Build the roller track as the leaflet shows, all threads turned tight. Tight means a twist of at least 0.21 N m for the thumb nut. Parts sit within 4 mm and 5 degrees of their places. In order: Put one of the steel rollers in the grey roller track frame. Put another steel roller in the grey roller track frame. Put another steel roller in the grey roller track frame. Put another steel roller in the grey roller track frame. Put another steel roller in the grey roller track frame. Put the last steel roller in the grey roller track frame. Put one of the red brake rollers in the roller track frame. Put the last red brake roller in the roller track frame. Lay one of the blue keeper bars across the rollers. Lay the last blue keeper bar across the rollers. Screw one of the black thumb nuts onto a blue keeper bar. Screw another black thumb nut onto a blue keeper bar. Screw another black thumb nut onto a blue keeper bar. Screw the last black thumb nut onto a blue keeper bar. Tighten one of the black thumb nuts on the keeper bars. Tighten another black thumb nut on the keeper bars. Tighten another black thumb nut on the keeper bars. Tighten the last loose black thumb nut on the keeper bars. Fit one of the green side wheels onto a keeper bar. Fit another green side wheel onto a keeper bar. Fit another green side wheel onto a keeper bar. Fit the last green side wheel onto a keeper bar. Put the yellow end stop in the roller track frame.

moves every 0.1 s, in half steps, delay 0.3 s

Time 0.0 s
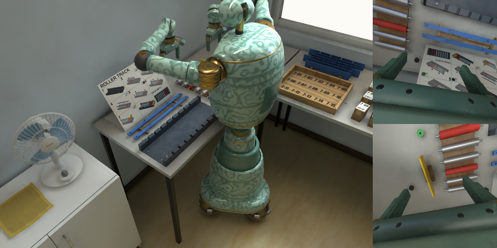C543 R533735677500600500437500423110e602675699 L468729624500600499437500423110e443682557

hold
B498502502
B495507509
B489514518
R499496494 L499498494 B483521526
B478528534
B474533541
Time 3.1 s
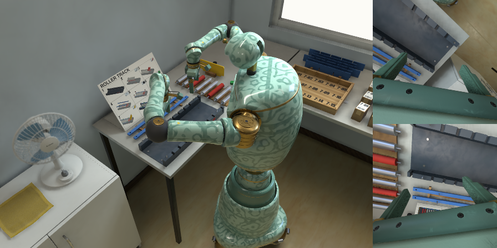C543 R500748592500600500475500403110e553690642 L464742517501600500475500403110e467686444

R502540501e492552507 L501540498e489530501
R503542500e492554507 L503540500e489530501
R503540500e492556507 L503540500e489530501
R501532498e492554507 L503532500e489526501
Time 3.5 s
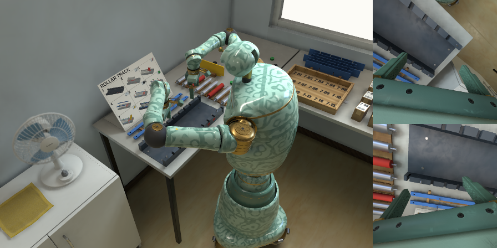C543 R500758592501600500475500403110e551701643 L464752517501600500475500403110e464693444

R501518498e494538505 L501516498e493512499
Re498520503 L503502500499500502500
R503498500 L503498500
hold
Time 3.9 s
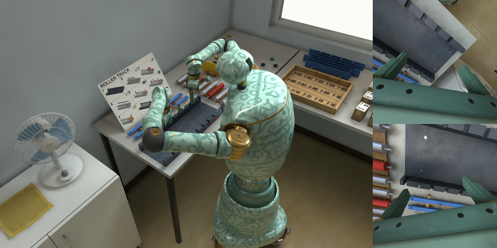C543 R500765592501600500475500403110e550713644 L464759517501600500475500403110e462699444

hold
hold
R494506528500518500460 L500500474500490500500
R489510557500538500460 L500498444502478501500
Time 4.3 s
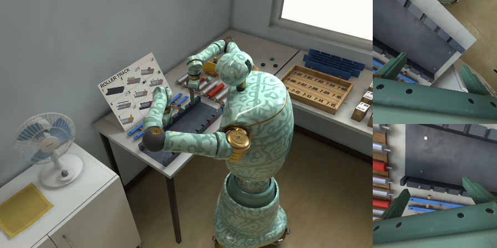C543 R501765592500600500475500403110e550715645 L464759516500600499475499403110e462698444

R484514583500558500460 L499498416502468501500
R480518601502570501469 L498500398500460500500
R477520611503576500500 L497500389498456499500
R476520616503578500500 L498498385498456499500
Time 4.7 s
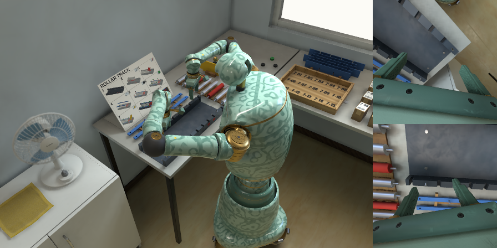C543 R499767600501600499457499410062e553716646 L464759509500600500485500401110e463699439

R475518617502578501500 L496498384500456500500
R476518616502578501500 L496500384500454500500
R478520617503580500500 L498500382500454500500
R476520616503578500500 L499498383498454499500
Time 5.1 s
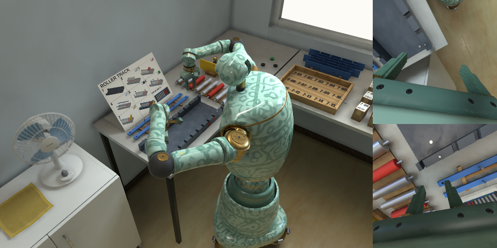C543 R494771620501600499420500441041e561718647 L463759488500600500513500401110e470701416

R474520616503578502500 L498498382498454499500
R474520616503580502500 L496498384498454499500
R476518610503576500500 L496500384498454499500
R478518604503570500500 L496500384498454499500
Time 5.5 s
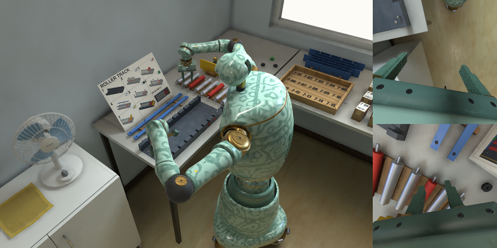C543 R489775648501600499400501501041e561720647 L462759461500600501548501412110e485706394

R481514584503558502500 L496500388498456499500
R486510560503542502500 L497498396499460502500
R490504533502522501500 L499498413499468502500
R494500511 L500500437497476500500
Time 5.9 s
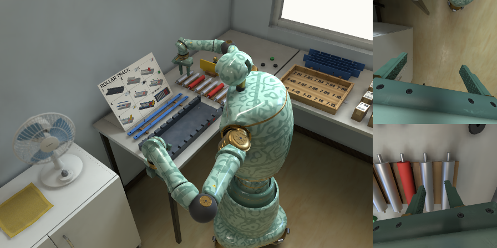C543 R484780671501600499415501552041e552722645 L461759436500600501574501433110e504714381

L498500466
L500498487498496499500
hold
hold
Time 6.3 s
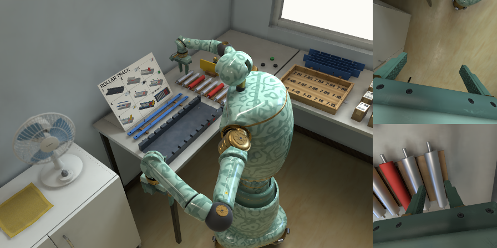C543 R482780677500600499423500564041e546723644 L461759420499600501587501451110e516719376

L500500500
hold
R500498497
R501498496
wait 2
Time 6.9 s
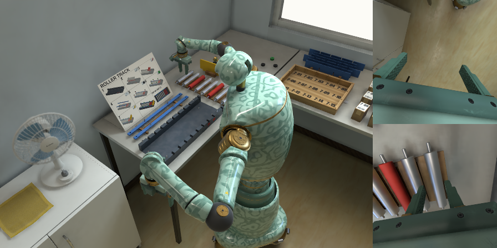C543 R482780677500600500423500564041e546723644 L461759420500600500587500451110e517719376

R500500500500502500500
hold
R499508502
R495524504
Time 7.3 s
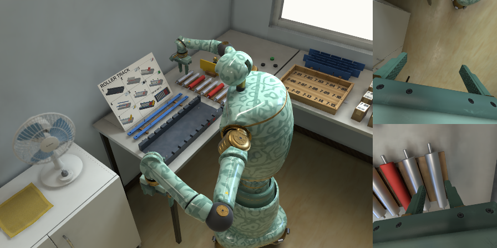C543 R482780677500600500423500564041e547722644 L461759420500600500587500451110e517719376

R495538504501502498500
R498544503
R500540500502500501500
R501534498
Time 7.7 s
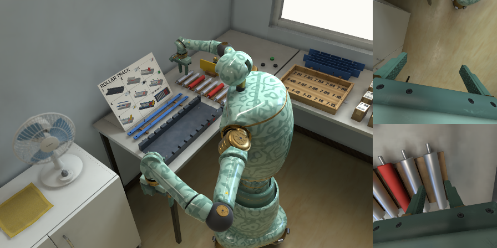C543 R482783677500600500424500565041e546723644 L461759420500600500587500451110e517719376

R503522500
hold
hold
R500498500
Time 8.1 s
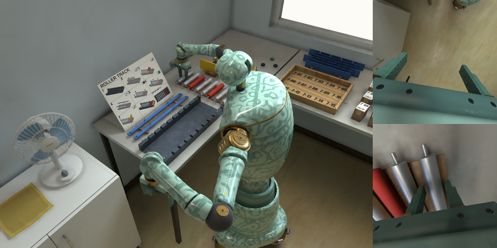C543 R481791677500600500424500565041e544727643 L461759420500600500587500451110e517719376

hold
hold
R500500500500500500460
hold
hold
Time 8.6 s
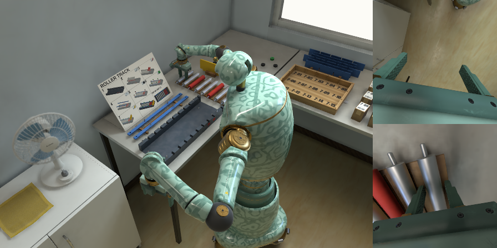C543 R481793677500600501424500565041e544728643 L461759420500600500587500451110e517719376

hold
R500484500
R500456500
R498430486500504500500
R494418462500510500500
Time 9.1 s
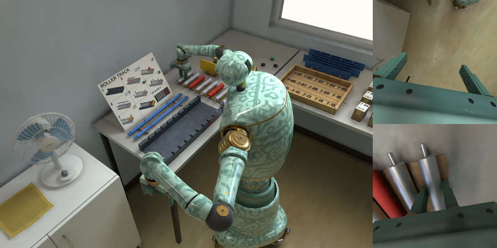C543 R481793677500600500424500565029e544728643 L461759420500600500587500451110e517719376

R488434430500520500500
R480468399500528500500
R476494380498534499500
R474500374497536500500e490502497
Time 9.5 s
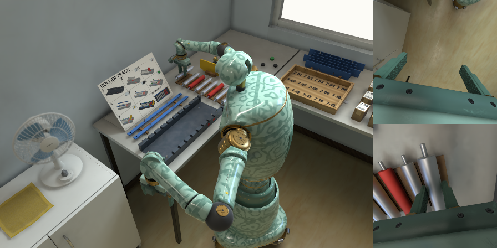C543 R480781674500600501426499567029e546723644 L461759420500600500587500451110e517719376

R475502372499536502500
R476500370499534502500
R475502372497534500500
R475502372498536499500
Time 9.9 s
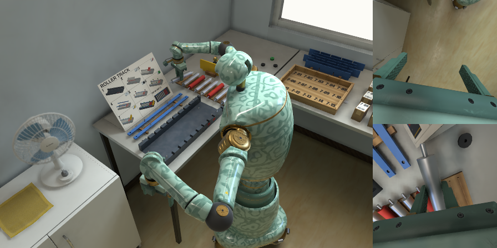C543 R476777651501600500444500583029e548722644 L461759420500600500587500451110e517719376

R475502372498536499500
R475500372499534502500
R477500373499534502500
R477500373500536500500
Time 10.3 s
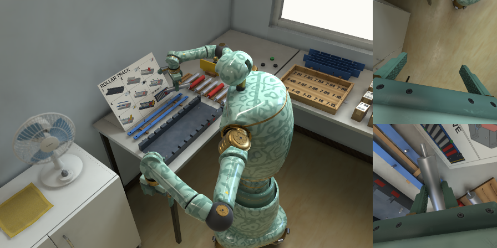C543 R471777625501600500467500594029e540724642 L461759420500600500587500451110e517719376

R475500375498536499500
R477500376497534500500
R477500376499534502500
R477500376500536500500
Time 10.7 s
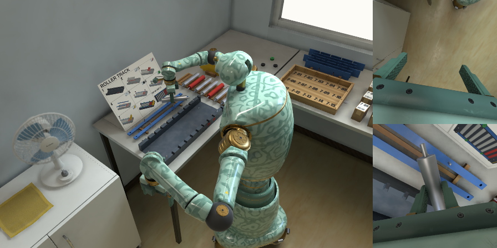C543 R465778598501600500492500600029e527728635 L461759420500600500587500451110e517719376

R475500375500536500500
R478500374498534499500
R478500374497534500500e441504409
R477500376499534502500e447494406
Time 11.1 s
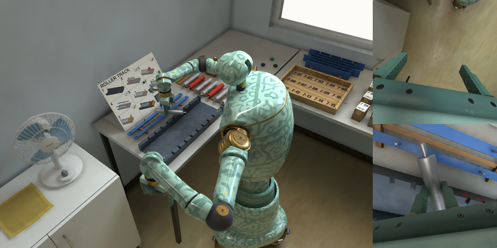C543 R461778575501600500514500599029e511732621 L461759420500600500587500451110e517719376

R476500378500534500500e452490402
R478500382500534500500e460494398
R479500396499530502500e471488407
R484498419499524502500
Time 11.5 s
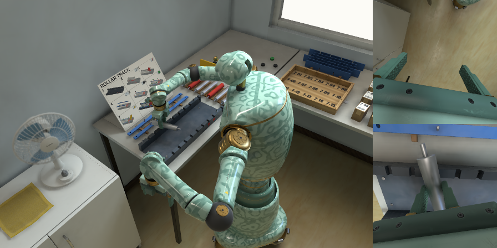C543 R455779545502600499542500591029e499733602 L461759420500600500587500451110e517719376

R490496447499514502500
R496500476500506500500
hold
R500498503
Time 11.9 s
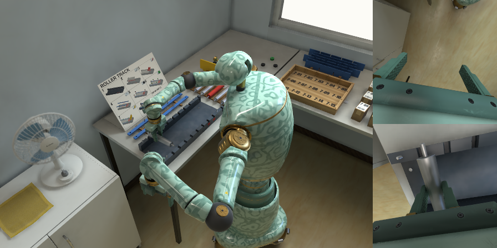C543 R450779523502600499561500579029e492731582 L461759420500600500587500451110e517719376

hold
hold
hold
R503498502
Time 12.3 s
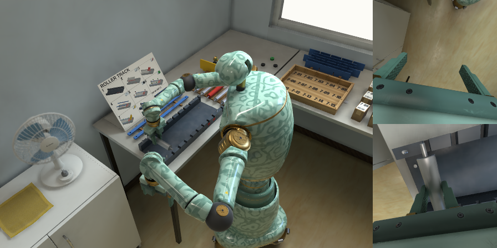C543 R450779520502600499563500577029e491731579 L461759420500600500587500451110e517719376

hold
hold
hold
R500516503
R500534503
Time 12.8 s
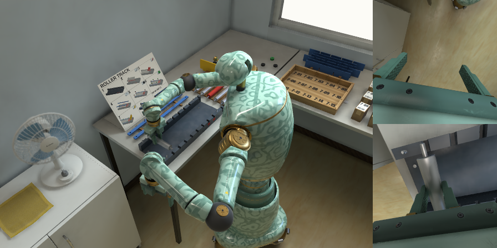C543 R450779520501600499563500578029e491731579 L461759420500600500587500451110e517719376

R500538503
R502528501
R503518500
R503512500
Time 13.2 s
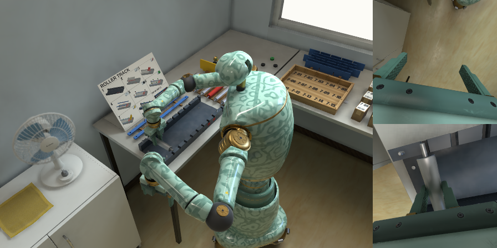C543 R450783520502600499563500578029e492733579 L461759420500600500587500451110e517719376

R500506500
R500500500500500500500
hold
R502498501
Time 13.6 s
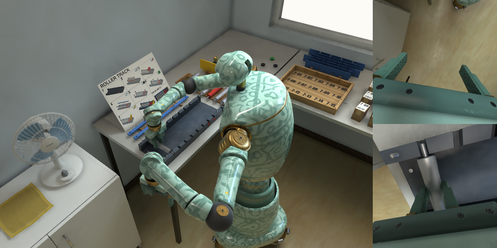C543 R450788520502600499563500577029e492736579 L461759420500600500587500451110e517719376

R502500501500500500511
hold
hold
hold
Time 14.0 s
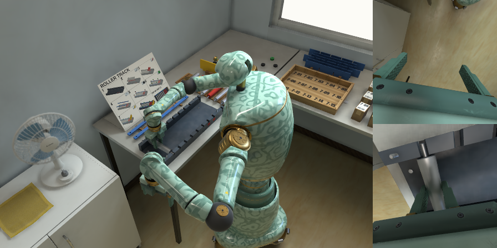C543 R450788520502600499563500577029e492736579 L461759420500600500587500451110e517719376

R500494500
R500470500
R500442500
R502412501
R502394507500498500500
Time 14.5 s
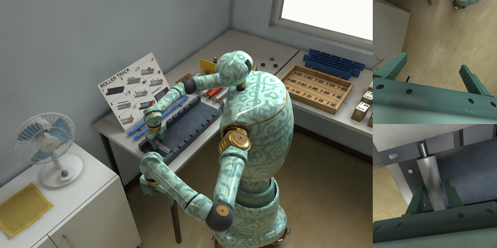C543 R450788520502600499563500577040e492736579 L461759420500600500587500451110e517719376

R510398533500490500500
R518416562500482500500
R525448592498474499500
R530478612498466499500e533490604
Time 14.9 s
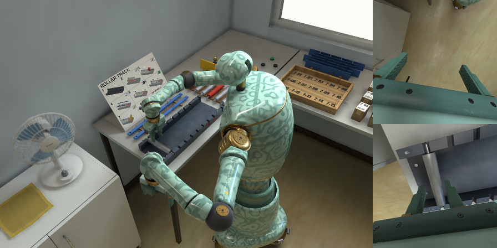C543 R450771521501600499563500578040e491725580 L461759420500600500587500451110e517719376

R534496620500464500500
R536502621500464500500
R536502621501464498500
R533500621501464498500
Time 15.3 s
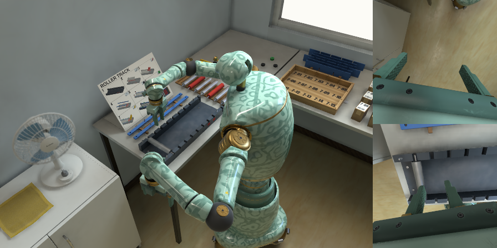C543 R455759538501600498548501588040e495717598 L461759420500600500587500451110e517719376

R533500621500464500500
R534502620500464500500
R536502621503464500500
R534500620503464500500
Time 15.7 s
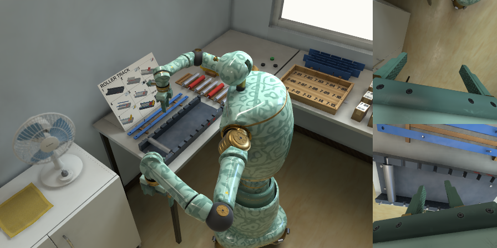C543 R462759563501600498524501597040e508716619 L461759420500600500587500451110e517719376

R534500620501464498500
R533500621500464500500
R534500620500466500500
R534498620503466500500
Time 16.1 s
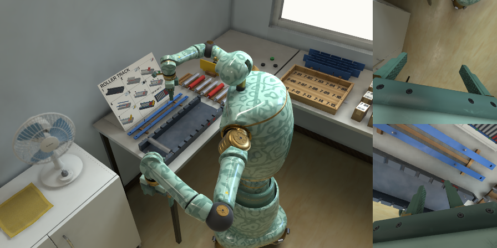C543 R469760589501600499497501600040e525713634 L461759420500600500587500451110e517719376

R534498617503464500500
R532500618501464498500
R534500620501464498500
R534500620502464501500
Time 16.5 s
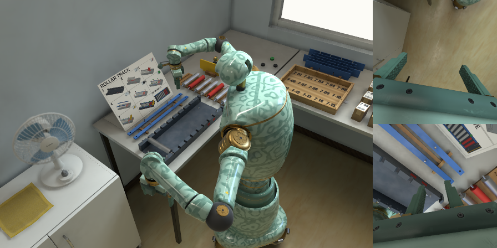C543 R475760611501600498475502597040e542712642 L461759420500600500587500451110e517719376

R534498620502464501500
R534500617501464498500
R532512613501466498500
R529530606503468500500
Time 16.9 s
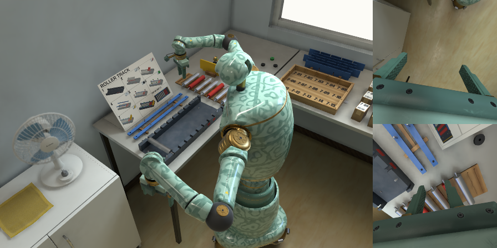C543 R483760639500600499448501585040e554712646 L461759420500600500587500451110e517719376

R523560581503476500500
R515584549503484500500
R506580522502492501500
R501560506
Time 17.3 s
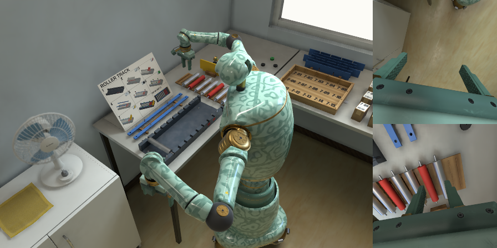C543 R489763663500600499428501570040e559713646 L461759420500600500587500451110e517719376

R498530499
R500510497
hold
hold
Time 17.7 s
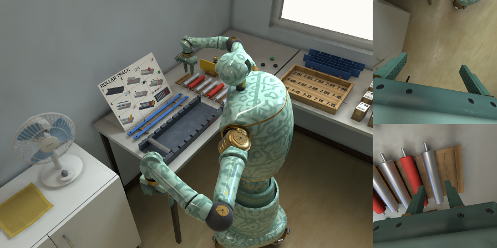C543 R491778670500600500423500564040e559717646 L461759420500600500587500451110e517719376

hold
hold
R500498500
hold
hold
R498500499
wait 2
R502518497
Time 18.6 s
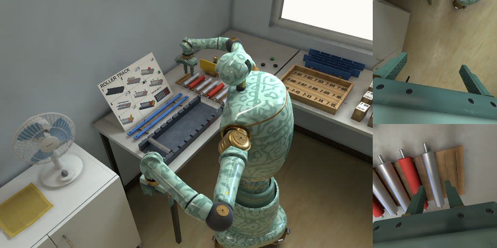C543 R491780670500600500423500564040e559718646 L461759420500600500587500451110e517719376

R505538494
R504548495
R502546497
R501538498
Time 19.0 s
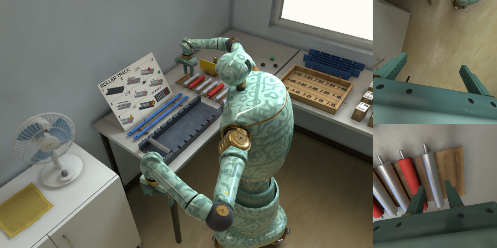C543 R491781670500600500423500564040e559718646 L461759420500600500587500451110e517719376

R501528498
R500514500
R500504500
hold
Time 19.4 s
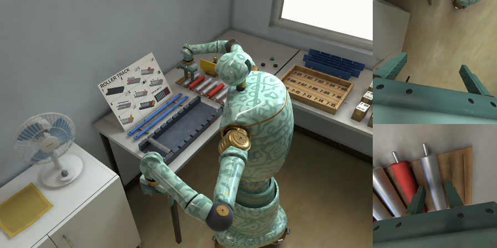C543 R491790669500600500424500564040e558721646 L461759420500600500587500451110e517719376

hold
R502498501500500500460
hold
hold
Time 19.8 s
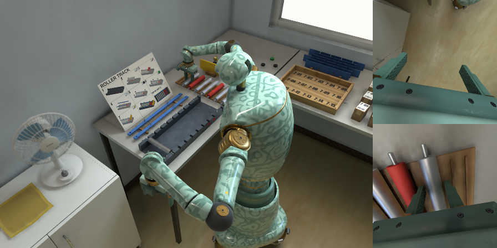C543 R491793669500600500424500564040e558722646 L461759420500600500587500451110e517719376

hold
R500494500
R500472500
R500444497500502500500
R493420480500506500500
R483414457500512500500
